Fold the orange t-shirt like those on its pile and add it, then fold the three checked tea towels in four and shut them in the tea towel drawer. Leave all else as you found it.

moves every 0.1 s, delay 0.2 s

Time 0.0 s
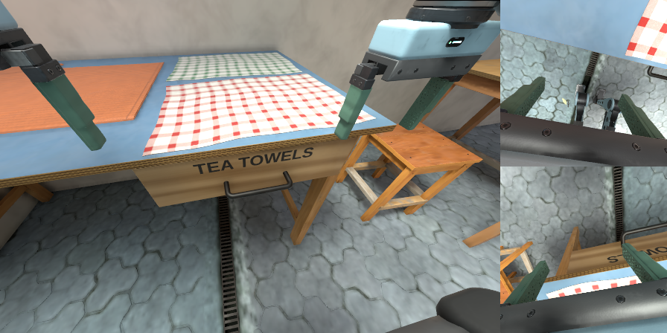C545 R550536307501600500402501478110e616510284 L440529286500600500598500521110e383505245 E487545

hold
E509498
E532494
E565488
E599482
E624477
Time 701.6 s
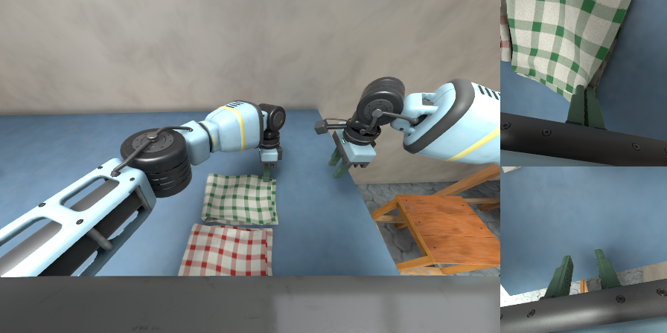C552 R562597323500600500501500600034e623545277 L514621331501593463499537593002e460556298 E500552

hold
hold
L500499497500500500514
L500498496500500500516
L500498502504500500500
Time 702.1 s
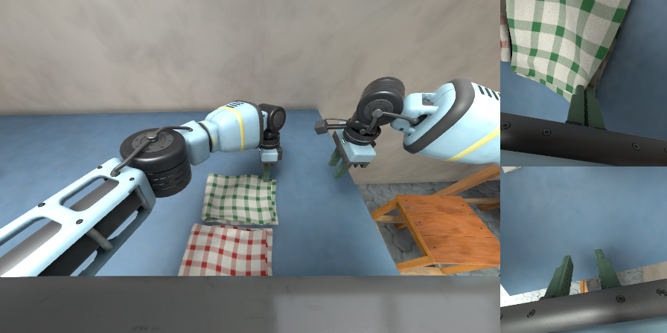C552 R562597323500600500501500600034e623545277 L513621331501593463499537593002e460556298 E500552

L500499510508500501503
L500496517513500501500e492487504
L500492520516500500504
L497483515515504499500
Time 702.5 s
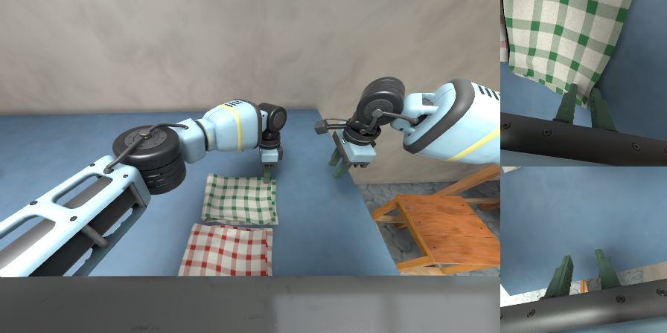C552 R562597323500600500501500600034e623545277 L513621332500595468499532595021e457555299 E500552

L495476506512509499504
L493469500510513499500
L490468497509515499500
L488475497506516500500e478479502
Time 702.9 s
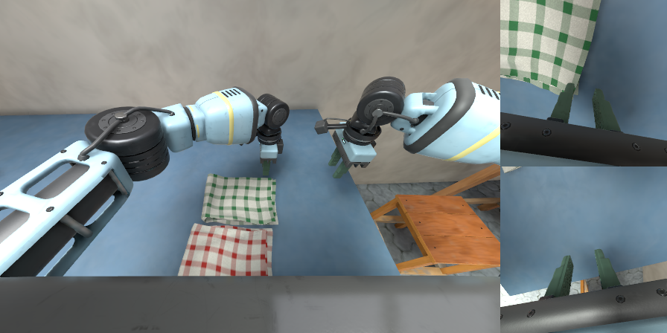C552 R562597323500600500501500600034e623545277 L512614338500599489505511599029e450547301 E500552

L488484496503516500500
L488491497501517500500
L488494497500518500503
L487495497500518500500
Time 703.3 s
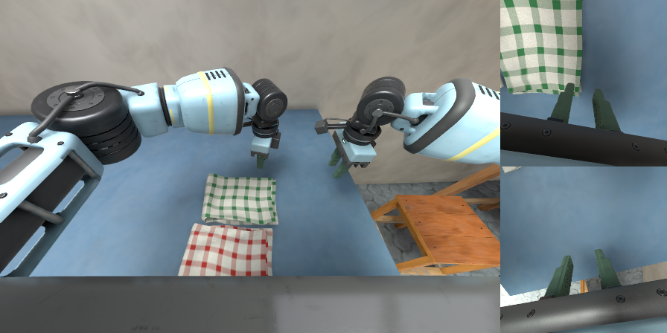C552 R562597323500600500501500600034e623545277 L508603337500600499528501596029e440539303 E500552

L487495497500517500500
L486495497500517500500
L486495497499518500500
L485496497499518500500e486495499
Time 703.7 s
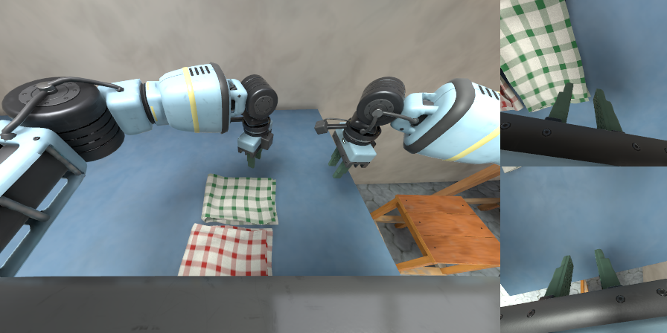C552 R562597323500600500501500600034e623545277 L502601336500600500552500585032e434537303 E500552

L485496498500517500500
L485496498500517500500
L485497498500518500500
L484498498500518501500
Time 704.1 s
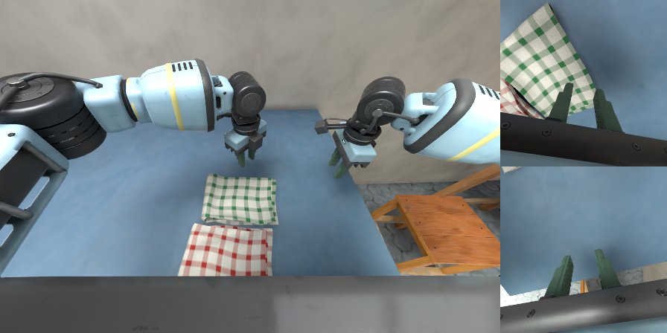C552 R562597323500600500501500600034e623545277 L496599334500600500572500569032e427536302 E500552

L484498498500517501500
L485498497499517500500
L484498497499518500500
L483499498500518500500
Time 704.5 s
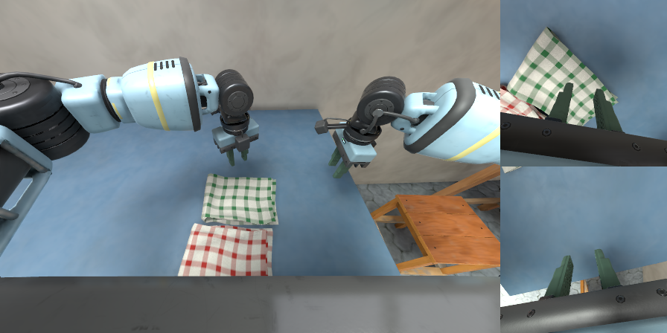C552 R562597323500600500501500600034e623545277 L489597333500600500588500547032e420535301 E500552

L484499498500517500500e486496496
L484499497500517500500
L484499497500517500503
L483500497499518500500
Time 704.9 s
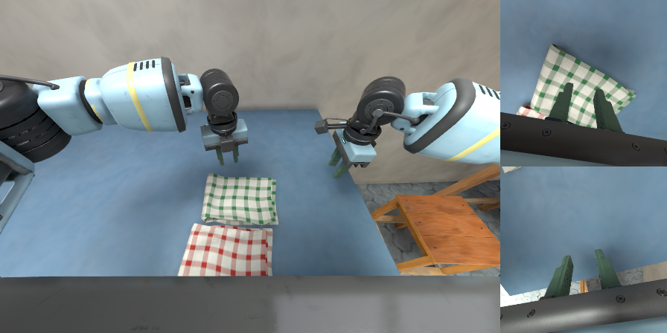C552 R562597323500600500501500600034e623545277 L482597332500600500597500523032e414535299 E500552

L483500498499518500500
L484500497500517500500
L484500497500517501500
L483500497500518501500
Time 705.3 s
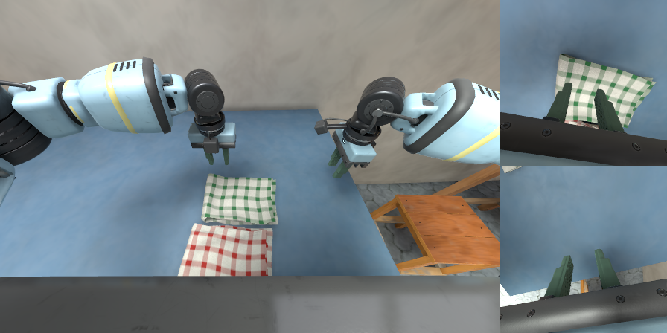C552 R562597323500600500501500600034e623545277 L475597331500600500600500496035e407535297 E500552

L483500497500518500500
L483500497500517500500
L482500497500517500500e485497492
L482500496500518500500
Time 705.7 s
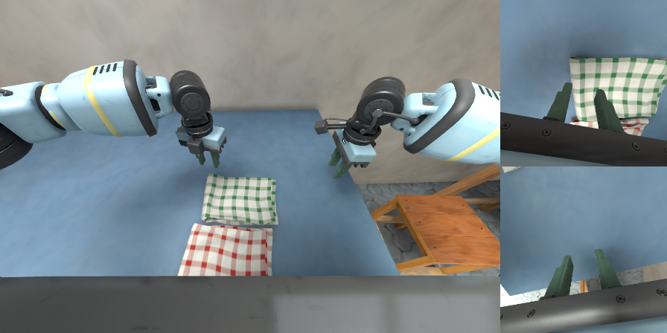C552 R562597323500600500501500600034e623545277 L468597330500600500595500470035e400536294 E500552

L482499497500518500500
L482500497499517500500
L482500497499517500500
L482500496500518501500
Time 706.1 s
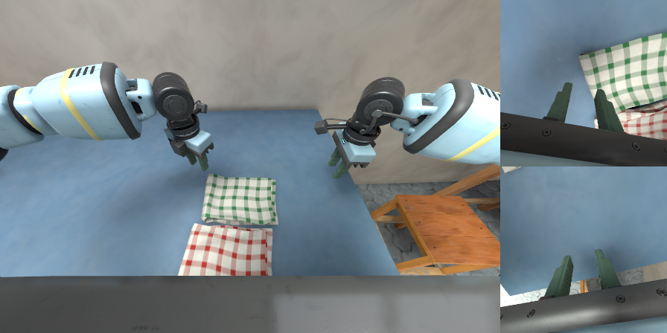C552 R562597323500600500501500600034e623545277 L460597329500600500584500446035e394536291 E500552

L481500496500518501500
L481500496500517500500
L481500496500517500500
L481500496500518500500
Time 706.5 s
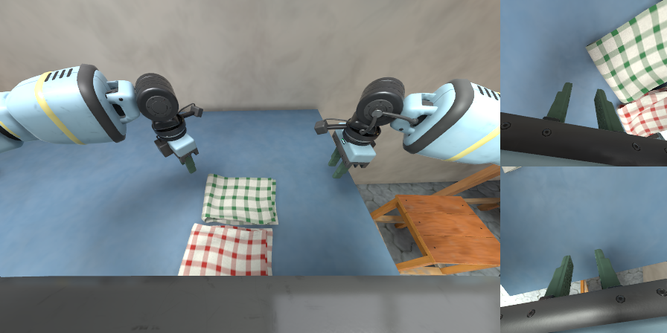C552 R562597323500600500501500600034e623545277 L452597327500600500567500426035e388536287 E500552

L481500496499518500500e487498489
L481500496499518500500e488496489
L481500497500517500500e487499488
L485500497500513500500
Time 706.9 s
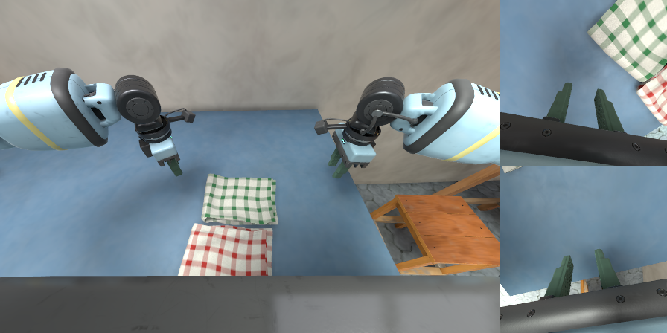C552 R562597323500600500501500600034e623545277 L444597325500600500546500411035e381537282 E500552

L490500498500509500500
L495499499500505500500
L498500500
hold
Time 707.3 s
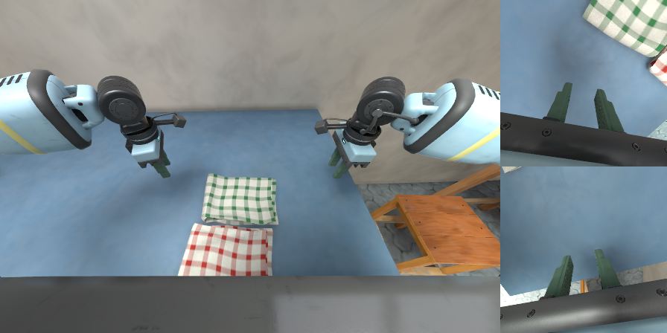C552 R562597323500600500501500600034e623545277 L438597324500600500527500404035e377536278 E500552

hold
hold
B500498497
B499495491
B498491484
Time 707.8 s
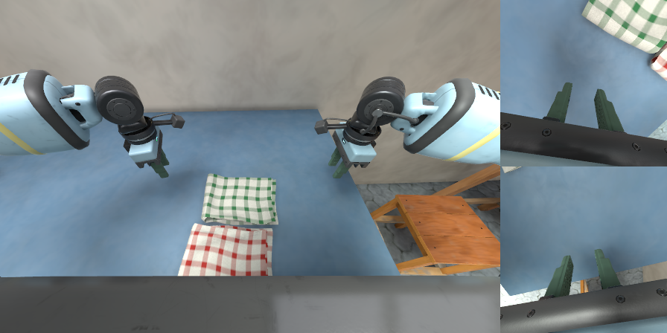C552 R562597323500600500501500600034e623545277 L437597324500600500525500403035e377536277 E500552

B497488477
B496485471
B495481465
B494478460
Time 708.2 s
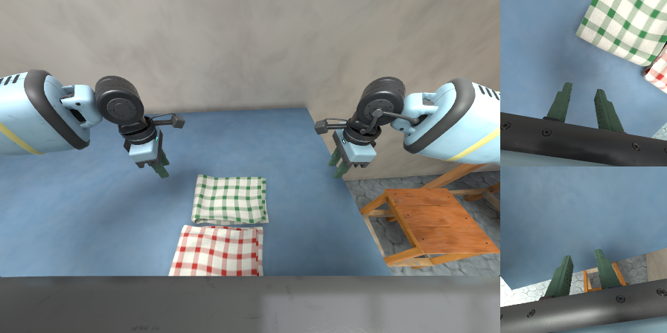C552 R562597323500600500501500600034e621545278 L437597324500600500525500403035e375536276 E500552

B494476454
B493473449
B492471444
B491469440
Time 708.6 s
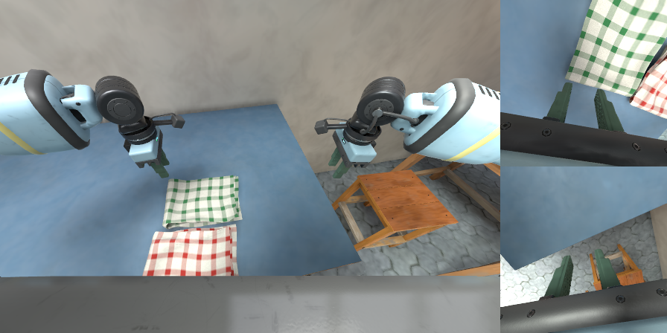C552 R562597323500600500501500600034e620545279 L437597324500600500525500403035e374536275 E500552

B490467436
B490465433
B490463431
B489462429
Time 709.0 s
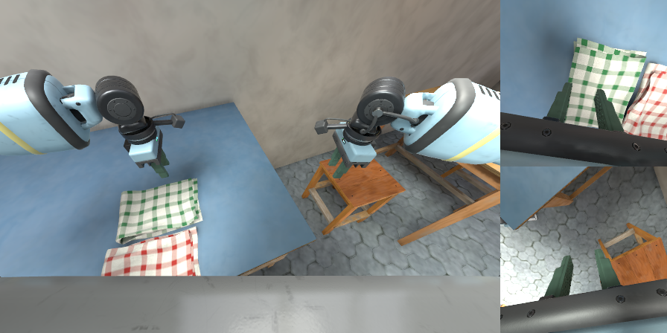C552 R562597323500600500501500600034e619545280 L437597324500600499525499403035e373536275 E500552

B489462427
B489462426
B489461426
B488461426
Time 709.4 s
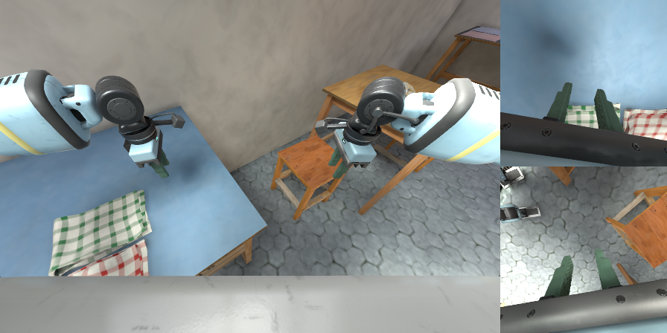C552 R562597323500600500501500600034e618545280 L437597324500600499525499403035e372536274 E500552

B488462427
B489463429
B490464431
B490465434
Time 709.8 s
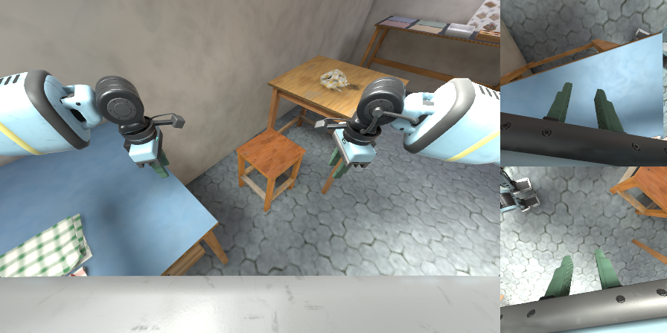C552 R562597323500600500501500600034e618545280 L437596324500600499525499403035e372536275 E500552

B491467437
B491469440
B492471444
B493473449
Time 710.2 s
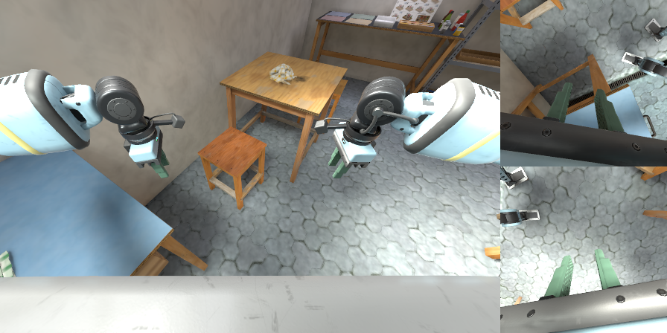C552 R562597323500600500501500600034e619545280 L437596324500600499525499403035e373536275 E500552

B494476455
B494479460
B495482466
B496485472
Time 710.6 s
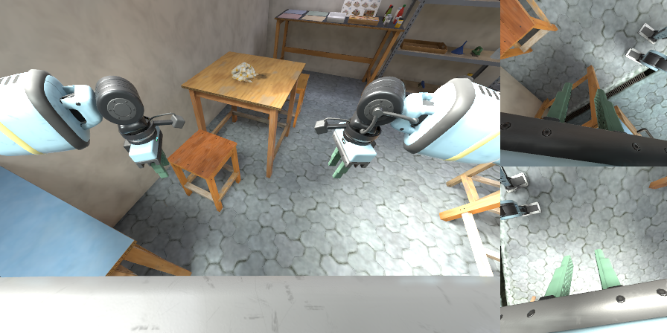C552 R562597323500600500501500600034e620545279 L437596324500600499525499403035e374536276 E500552

B498488478
B499492484
B499495491
hold
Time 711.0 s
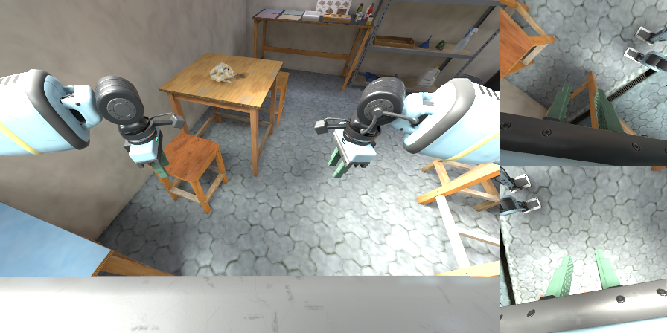C552 R562597323500600500501500600034e622545278 L437596324500600500525500403035e376536277 E500552

hold
hold
hold
hold
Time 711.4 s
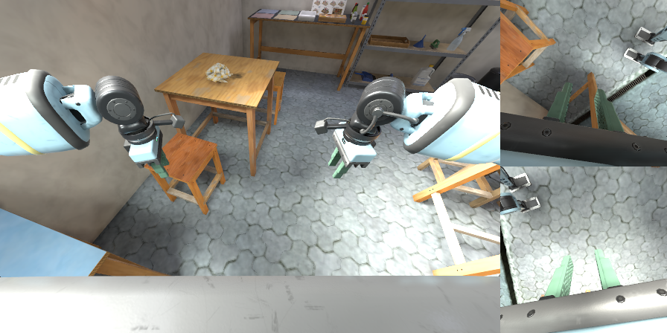C552 R562597323500600500501500600034e623545277 L437596324500600500525500403035e377536278 E500552

hold
B501500500
B504498501
B508494503
B514491504
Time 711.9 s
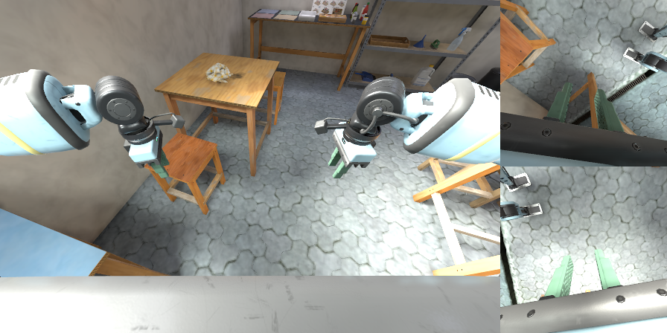C551 R562597323500600500501500600034e623545277 L437596324500600500525500403035e377536278 E500552

B520488506
B525484507
B529481509
B534479510
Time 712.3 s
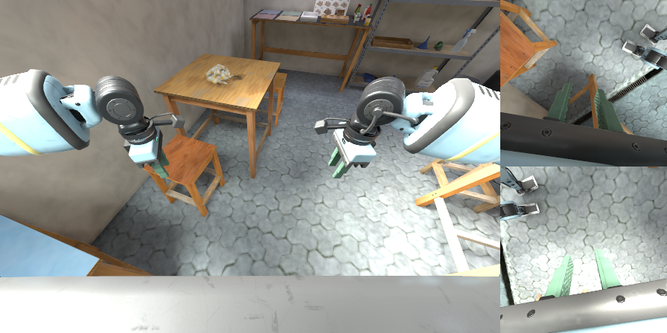C551 R562597323500600500501500600034e622545275 L437596324500600500525500403035e376536277 E500552

B538476511
B542474512
B546472513
B550469515
